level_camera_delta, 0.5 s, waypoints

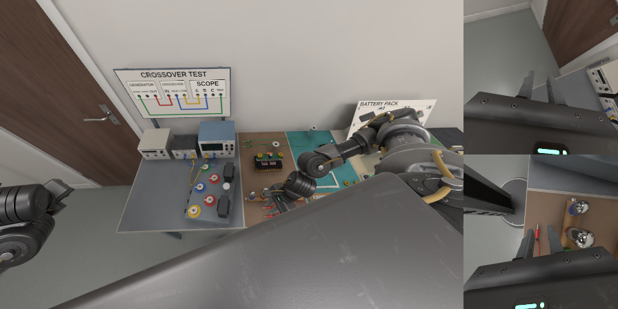R 161 676 191, -33 94 -11, -36 -1 93, 26. L -539 471 159, -52 79 31, 52 1 85, 26. Base. Camera 1621, 0 82 57, 100 0 0

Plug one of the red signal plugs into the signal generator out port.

R522555486499532501500 L500500500
